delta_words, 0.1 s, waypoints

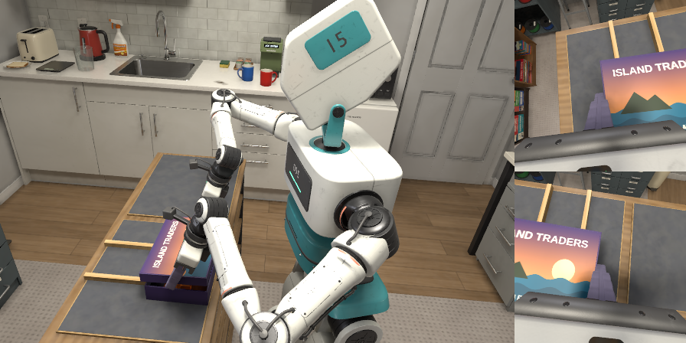R -157 769 968, -40 92 2, 8 1 100, 0. L -181 762 695, -41 91 0, 7 4 100, 0. Base. Camera 854, 3 51 86, 100 -5 0

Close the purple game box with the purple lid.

R down 5 near 4 tipnear 1 L right 2 down 6 away 6 tipaway 1 cw 1 B500500500
